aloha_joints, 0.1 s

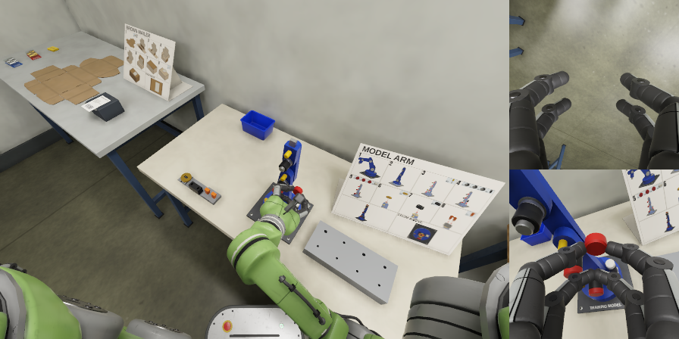R joints -55 -22 27 126 68 131 -68, 413 -105 279, 77 -42 -48, -60 -74 -30, 18, tips 19 -15 145, 18 20 145, -18 5 145, -18 -4 145. L joints 75 -15 87 42 117 152 41, 185 603 205, 0 -1 -100, -100 0 0, 58, tips 18 37 146, 18 -37 147, -18 -37 147, -18 37 147. Torso joints 660. Base. Head 0 52. Camera 106 0 799, 61 0 -79, -1 -100 0
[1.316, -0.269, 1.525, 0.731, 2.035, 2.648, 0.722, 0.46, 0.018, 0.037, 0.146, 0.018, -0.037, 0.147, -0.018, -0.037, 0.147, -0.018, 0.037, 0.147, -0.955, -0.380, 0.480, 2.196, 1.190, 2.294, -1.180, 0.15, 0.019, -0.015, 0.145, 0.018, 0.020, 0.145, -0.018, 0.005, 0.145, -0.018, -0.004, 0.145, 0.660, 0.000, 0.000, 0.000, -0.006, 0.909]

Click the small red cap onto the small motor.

[1.317, -0.269, 1.527, 0.731, 2.035, 2.649, 0.721, 0.46, 0.018, 0.037, 0.146, 0.018, -0.037, 0.147, -0.018, -0.037, 0.147, -0.018, 0.037, 0.147, -1.044, -0.259, 0.581, 1.964, 0.945, 2.408, -1.457, 0.03, 0.019, 0.016, 0.127, 0.017, -0.026, 0.116, -0.018, -0.036, 0.111, -0.018, 0.036, 0.111, 0.660, 0.000, 0.000, 0.000, -0.006, 0.909]
